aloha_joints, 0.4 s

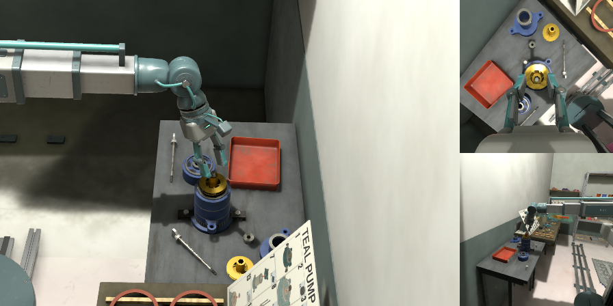R joints -6 85 92 92 -20 -70 -125, 755 -3 154, 29 -29 -91, -71 -70 0, 39. Torso joints 706. Base. Camera 745 -977 1252, 3 68 -73, 100 0 4
[-0.098, 1.486, 0.092, 0.092, -0.342, -1.226, -2.180, 0.41, 0.706, 0.000, 0.000, 0.000]

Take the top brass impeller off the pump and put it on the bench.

[-0.096, 1.464, 0.093, 0.093, -0.346, -1.205, -2.173, 0.41, 0.706, 0.000, 0.000, 0.000]
